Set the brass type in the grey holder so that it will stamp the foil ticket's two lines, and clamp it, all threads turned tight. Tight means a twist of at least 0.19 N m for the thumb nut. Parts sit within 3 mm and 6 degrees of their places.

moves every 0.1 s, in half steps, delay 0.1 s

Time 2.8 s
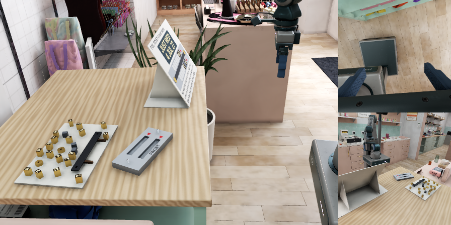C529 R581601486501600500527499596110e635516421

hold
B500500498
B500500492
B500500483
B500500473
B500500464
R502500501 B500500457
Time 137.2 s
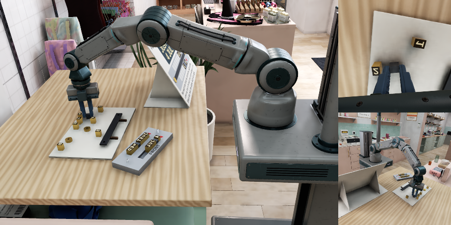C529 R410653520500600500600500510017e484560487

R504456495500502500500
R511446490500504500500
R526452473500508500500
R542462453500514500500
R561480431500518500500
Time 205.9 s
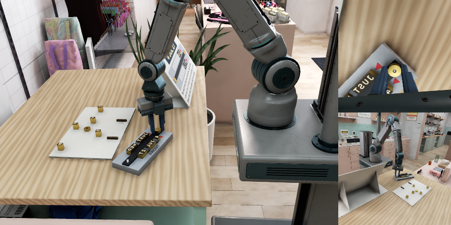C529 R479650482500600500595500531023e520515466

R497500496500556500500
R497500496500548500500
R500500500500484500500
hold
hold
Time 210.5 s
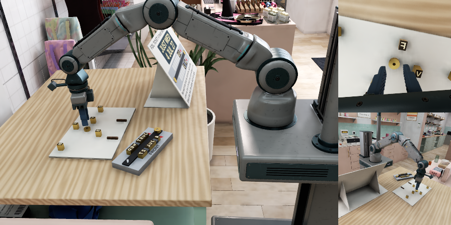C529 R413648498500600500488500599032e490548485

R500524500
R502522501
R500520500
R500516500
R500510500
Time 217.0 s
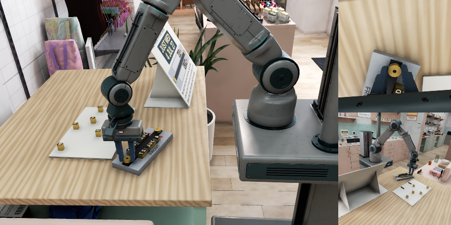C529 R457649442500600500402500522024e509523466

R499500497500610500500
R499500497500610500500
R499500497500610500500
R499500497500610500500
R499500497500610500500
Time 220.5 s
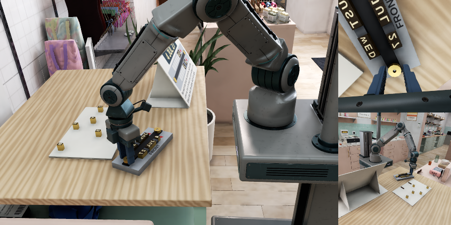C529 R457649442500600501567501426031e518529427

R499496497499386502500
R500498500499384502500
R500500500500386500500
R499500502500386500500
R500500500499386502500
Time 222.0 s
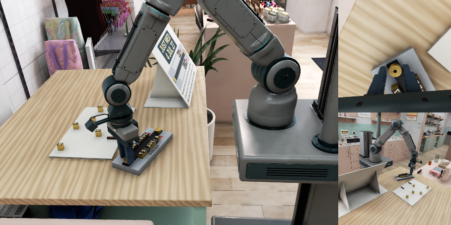C529 R457649442500600500434500575031e510522459

R500500500500386500500
R500500500500386500500
R499500502500384500500
R500500500500384500500
R500500500500386500500
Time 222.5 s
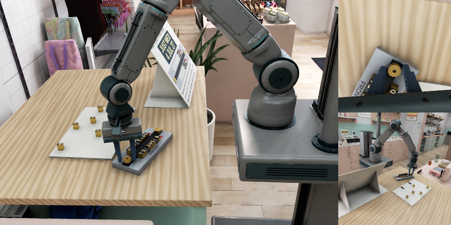C529 R457649442500600500402500479031e507524470

R500502500500386500500
R501504503500390500500
R499504502499412502500
R500502500499440502487
R501500498500470500500
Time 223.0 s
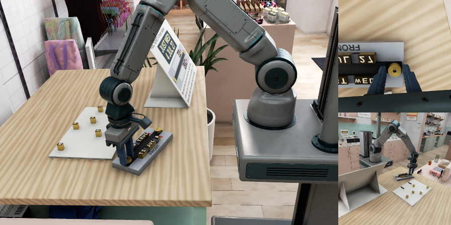C529 R456650442500600500463500407031e505527481

hold
hold
R500500500500512500500
R500500500500550500492
R500500500500588500500
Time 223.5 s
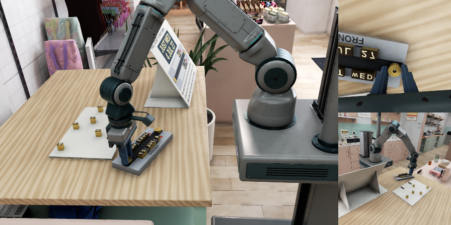C529 R457650442500600500473500404024e504528482

R500500500500608500500e513484453
R501500498500612500500
R501500498500610500500
R501500498500610500500
R501500498500610500500
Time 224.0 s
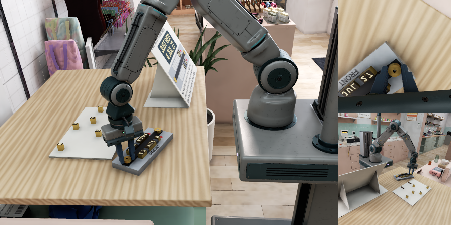C529 R457650442500600500407500464024e507524471

R499500497500610500500
R499500497500610500500
R499500497500604500500
R499500497500578500500
R499500497499550502500
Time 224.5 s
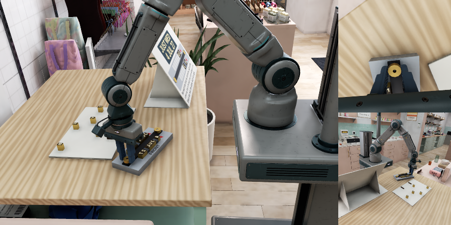C529 R457650442500600500419500559024e509523461

R499500497499538502500
R499500497500536500500
R499500497500536500500
R499500497500542500500
R499500497500568500500
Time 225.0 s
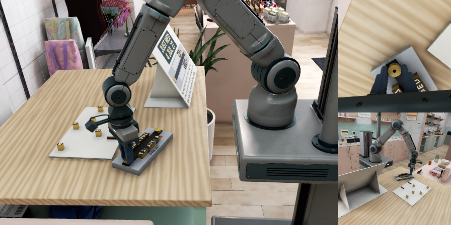C529 R457650442500600500450500586024e510523457

R499500497499594502500
R499500497499608502500
R499500497498610499500
R499500497498610499500
R499500497500610500500
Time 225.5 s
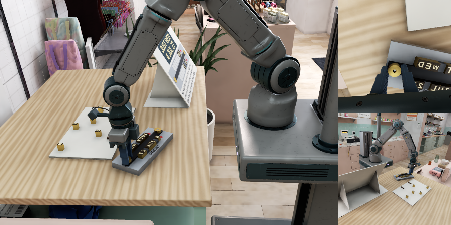C529 R457650442500600500530500595024e512523449

R499500497500610500500
R499500497500610500500
R499500497500610500500e511510454
R499500497498610499500
R499500497500610500500
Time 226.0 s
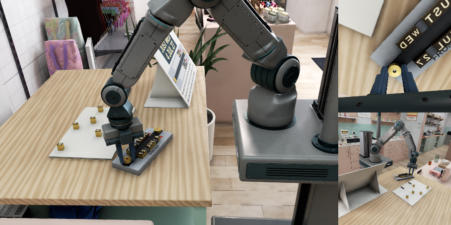C529 R457650442500600500597500524024e515525438

R500500496500610500500
R500502496498610499500
R500502496498600499500
R500500496500560500500
R500500496500520500500
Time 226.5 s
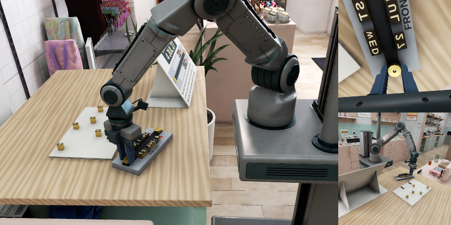C529 R457650442500600500573500431024e517528428

hold
hold
R500500500500500500500
hold
hold
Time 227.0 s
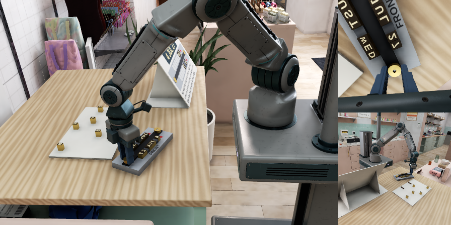C529 R457650442500600501565501424024e518529427

hold
R500500500500500500500
hold
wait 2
R500500500500498500510
R500500500500498500507
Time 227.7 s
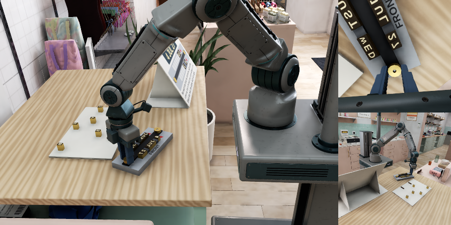C529 R457650442500600501565501424024e518529427

hold
hold
R502500501500498500500
R501498498500464500500
R502498496500418500500
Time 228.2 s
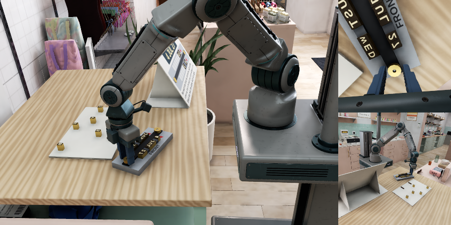C529 R457650442500600501568501427031e518529427

R499496497500392500500
R500498500500386500500
R500498500500386500500
R501500503500384500500
R499500502500384500500
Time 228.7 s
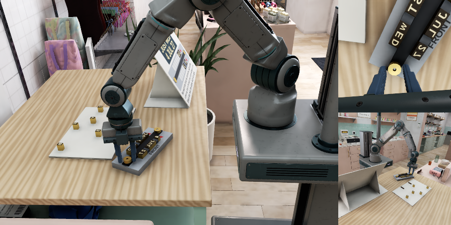C529 R457649441500600501599500517031e516525436

R500500500500386500500
R500498500500386500500
R500498500500384500500
R499500502500384500500
R500500500500386500500
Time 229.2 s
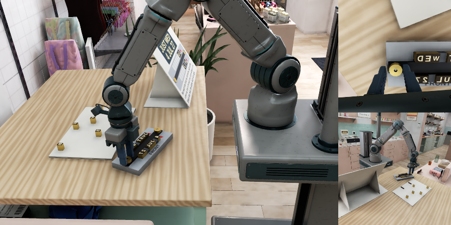C529 R457649441500600500532500595031e513523448

R502500501500386500500
R502500501500386500500
R499500502500386500500
R499500502500386500500
R500500500500384500500
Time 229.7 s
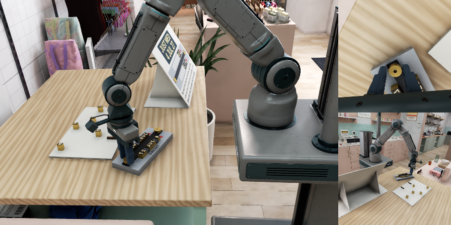C529 R457649442500600500433500574031e510522459

R502500501500384500500
R499500502500386500500
R499500502500386500500
R500500500500386500500
R502500501500386500500
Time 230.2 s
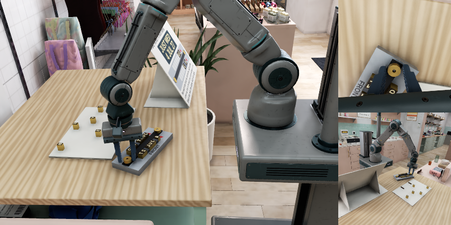C529 R457649442500600500403500477031e508524470

R500502500500384500500
R500504500500386500500
R500504500500404500500
R500502500500428500487
R502500501500458500500
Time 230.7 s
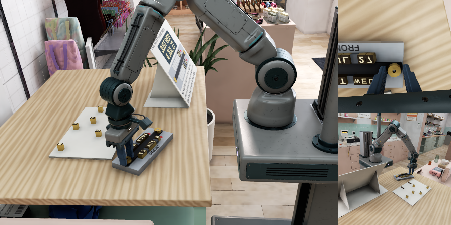C529 R457650441500600500464500407031e504528480

R499500502500484500500
hold
hold
R500500500499532502492
R500500500499578502500
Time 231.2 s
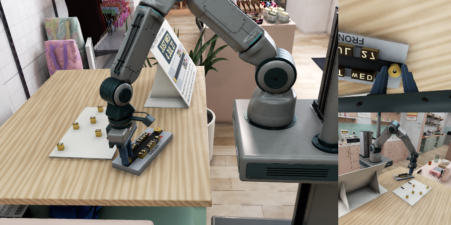C529 R457650442500600500474500403024e504529482

R500500500500604500500
R500500500500610500500
R500500500500610500500e513486453
R500500500500612500500
R500500500500612500500
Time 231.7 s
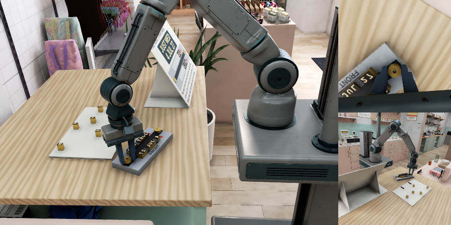C529 R457650442500600500406500465024e506525473

R500500500500610500500
R501500498500610500500
R501500498500610500500
R501500498500610500500
R499500497500610500500
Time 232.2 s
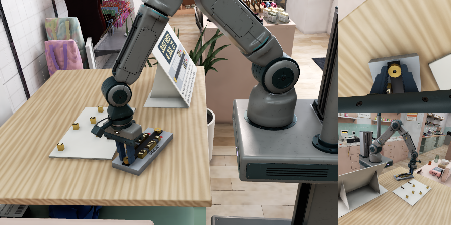C529 R457650442500600500422500562024e509523462

R499500497500610500500
R499500497500610500500
R499500497500610500500
R499500497500610500500
R499500497500610500500
